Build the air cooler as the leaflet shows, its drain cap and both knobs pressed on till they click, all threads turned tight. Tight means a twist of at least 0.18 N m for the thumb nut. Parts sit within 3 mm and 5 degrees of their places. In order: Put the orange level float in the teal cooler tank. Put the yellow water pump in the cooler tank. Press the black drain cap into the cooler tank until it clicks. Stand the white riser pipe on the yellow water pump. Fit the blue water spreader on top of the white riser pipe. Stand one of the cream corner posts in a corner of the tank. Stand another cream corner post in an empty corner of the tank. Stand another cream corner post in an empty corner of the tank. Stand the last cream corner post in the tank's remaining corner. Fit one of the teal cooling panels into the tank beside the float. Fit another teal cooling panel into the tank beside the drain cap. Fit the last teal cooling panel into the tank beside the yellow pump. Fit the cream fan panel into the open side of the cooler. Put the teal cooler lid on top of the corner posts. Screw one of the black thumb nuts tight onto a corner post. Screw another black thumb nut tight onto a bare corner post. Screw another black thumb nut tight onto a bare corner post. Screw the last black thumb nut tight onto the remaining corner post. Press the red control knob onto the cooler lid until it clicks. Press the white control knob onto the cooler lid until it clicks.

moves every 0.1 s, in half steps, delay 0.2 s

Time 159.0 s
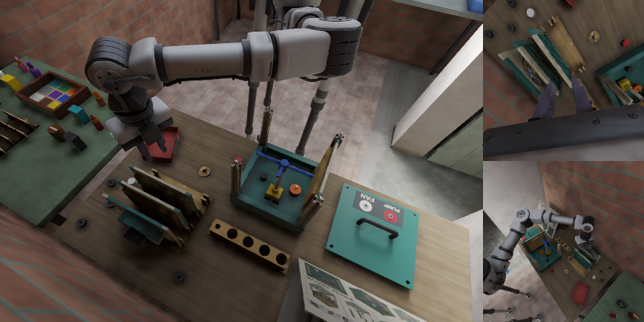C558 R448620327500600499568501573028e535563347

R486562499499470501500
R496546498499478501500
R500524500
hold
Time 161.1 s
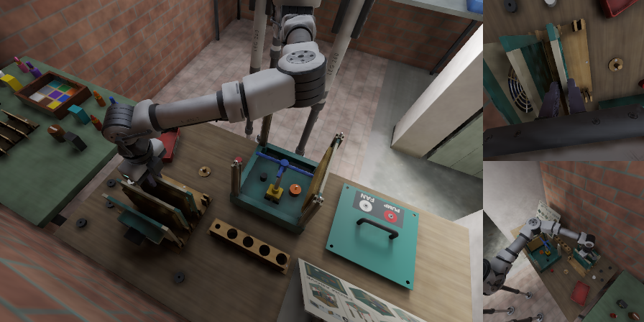C558 R442650326500600499544501590007e530576344

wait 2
R500482500
R500460500
R500432500
R500414500499496501500
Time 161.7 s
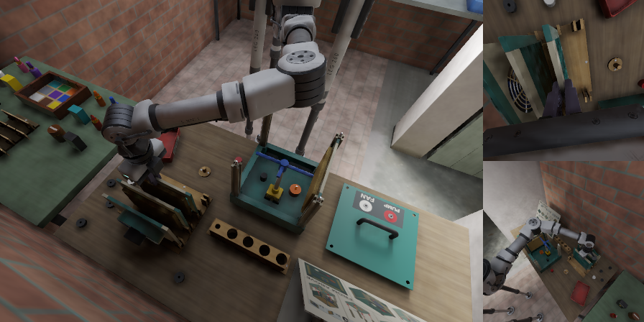C558 R442646326500600500545500590007e530574345

R500404500499484501500
R501402499500472500500
R503398500500466500500
R507398502500462500500e507468510
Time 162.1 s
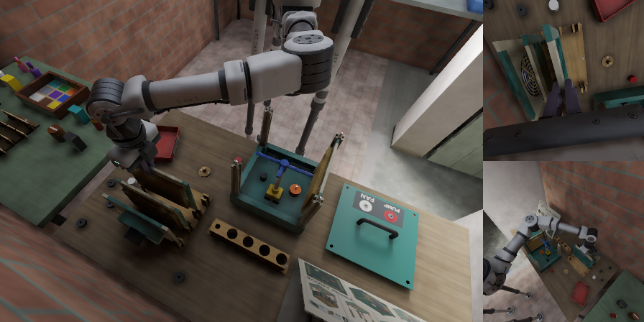C558 R442630326499600499538501593007e531565347

R522406507500462500500e518472508
R536416513500462500500e532478506
R554426518500462500500e551480505
R570436523500462500500e568476509
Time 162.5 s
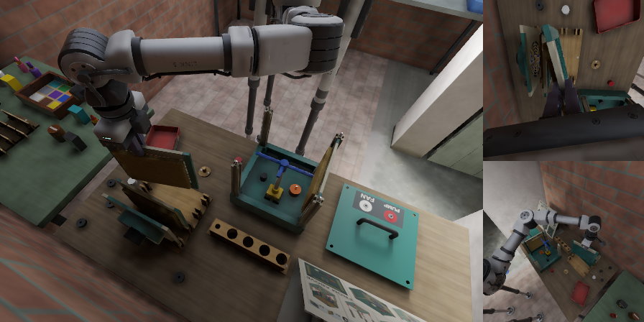C558 R446608328499600499508501600007e535558349

R582446528500462500500e579470515
R588450531501462499500e582488512
R591452531501462499500e584492515
R592452530501462499500e585482525
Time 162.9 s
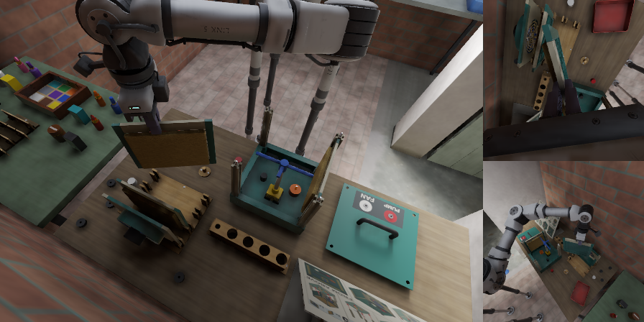C558 R460597333499600499483501599007e551554351

R593452531500462500500
R593452534500462500500
R592452532501462499500
R591454531501462499500
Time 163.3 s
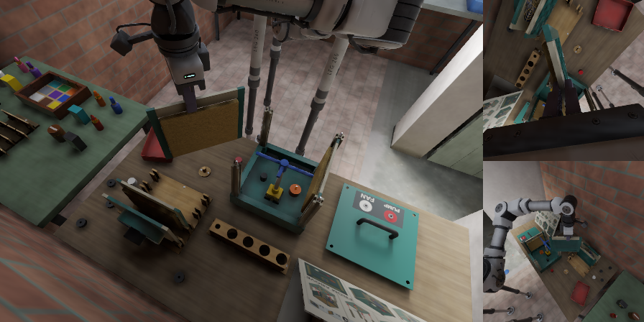C558 R479587339498600499457500590007e569549359

R588458531501462499500e572494543
R582468528501462499500e565510533
R570490523501462499500e558512531
R556512519500462500500e552506533
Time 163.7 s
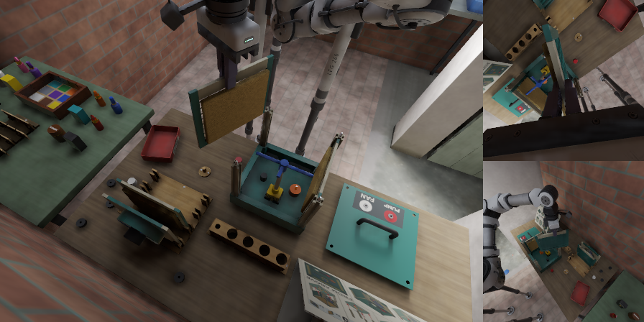C558 R498578346499600499434500575007e584548368

R538536514500464500500
R524552508501468499500
R511552503501474499500
R506542500500482500500
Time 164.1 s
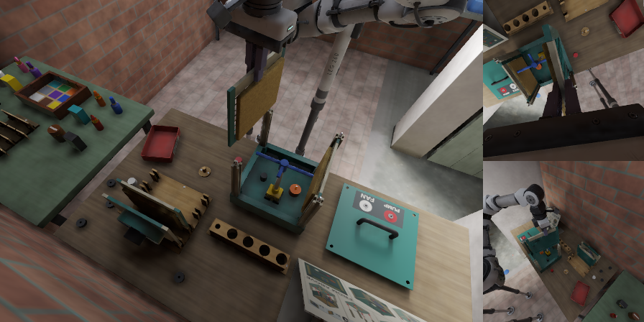C558 R508582350499600499416500554007e593549374

R501522501
hold
hold
R500500500
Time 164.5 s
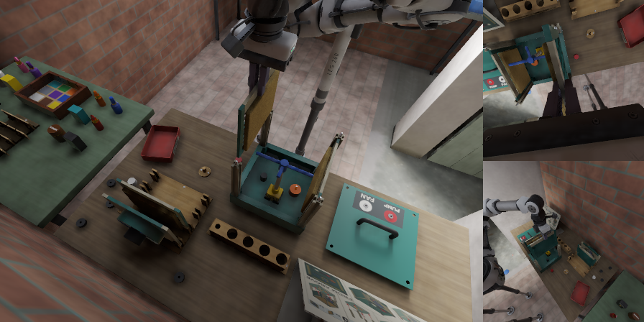C558 R509590350499600499411500545007e595550375

R500502500
R500506500501498499500
R499510499
R499510499500500500500
R500510500
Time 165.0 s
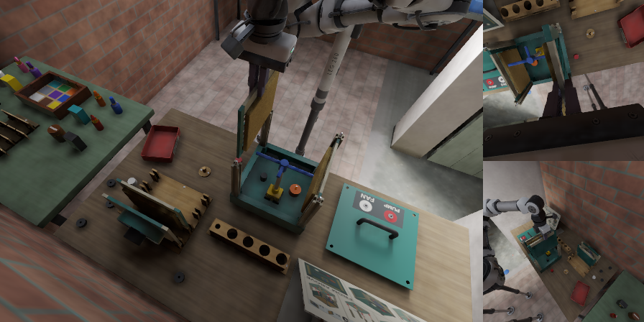C558 R509591350500600500410500544007e595551374

R501510501
R500510500
R500510500
R500510500
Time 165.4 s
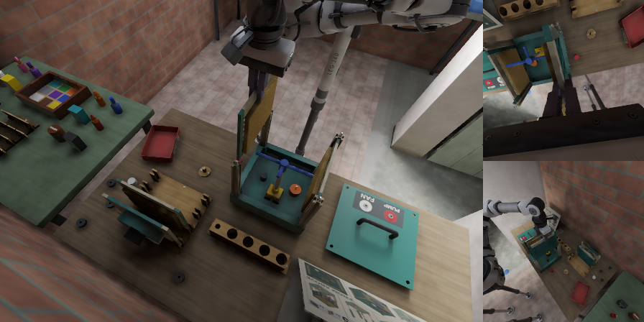C558 R509594350500600499411500545007e595552374

R500510500
R500508500
hold
hold
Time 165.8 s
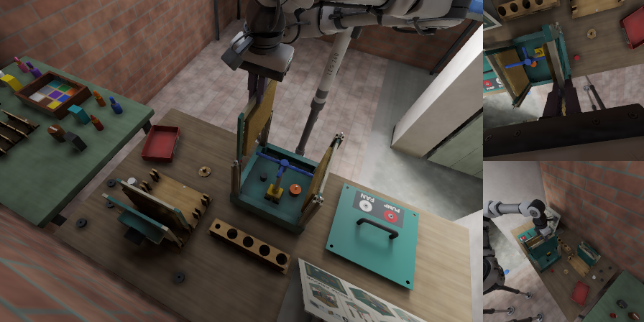C558 R509596350499600499411500545007e596553374

hold
R500516500
R500536500
R500562500
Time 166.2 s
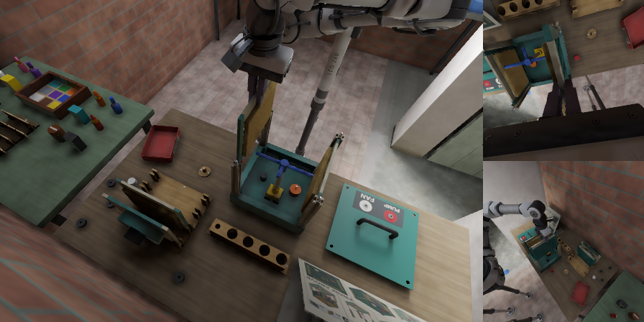C558 R509597350500600499411500545007e596553373

R501580501
R500592500
R500598500
R500596500
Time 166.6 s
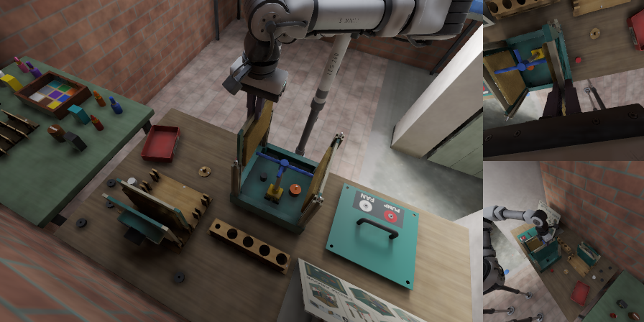C558 R509613350500600499411500545007e598559371

R501588501
R500568503
R499550501
R500534500
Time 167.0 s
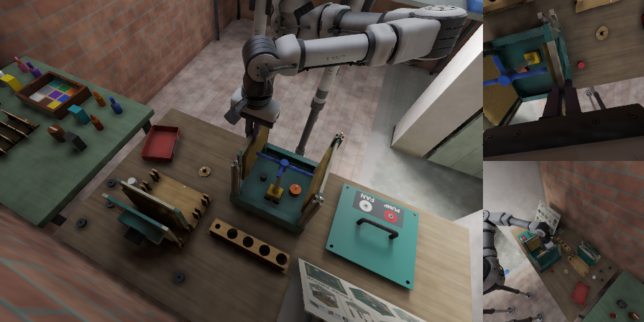C558 R509632350499600499411500545007e598566369

R500524500500500500515
R500512500
hold
hold
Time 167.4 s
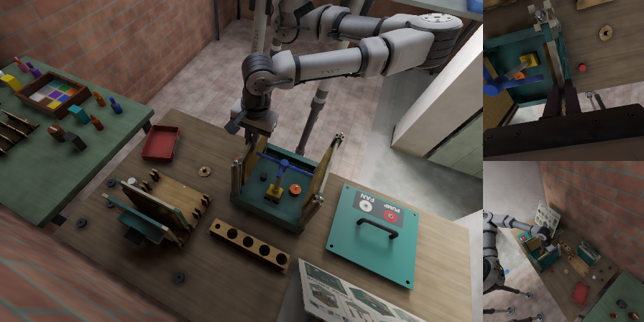C558 R509637350500600499411500545007e598569368

hold
hold
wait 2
R500480500
R500458500500502500500
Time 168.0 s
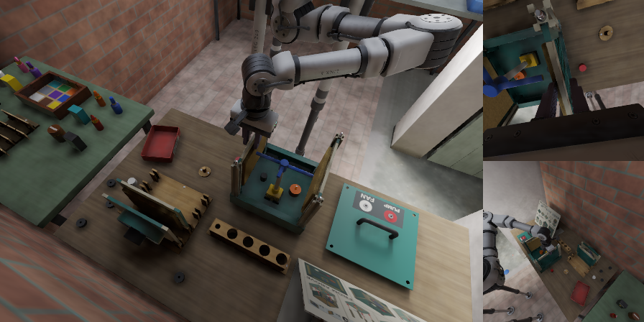C558 R509637350500600499411500545022e598569368

R500436500500512500500e502482509
R497424500500524500500
R486430494500532500500
R471444486501536499506
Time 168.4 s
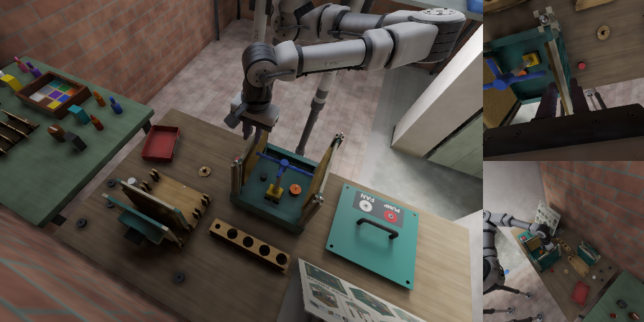C558 R509628350499600499413500550022e598565369

R447468475501538499500
R425486466500540500500
R410498458500542500500
R403500453500544500500
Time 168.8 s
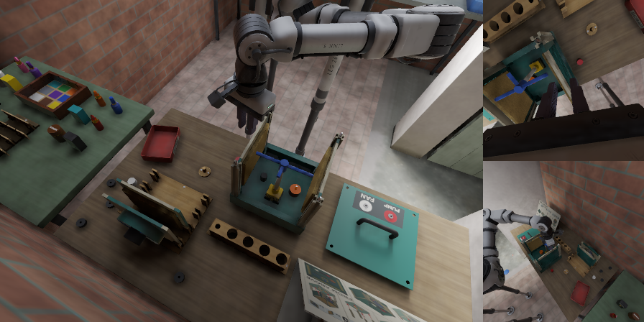C558 R501617346500600500429500570027e588563362

R400500453499544501500
R399500452499544501500
R399500452499544501500
R399502452499544501500
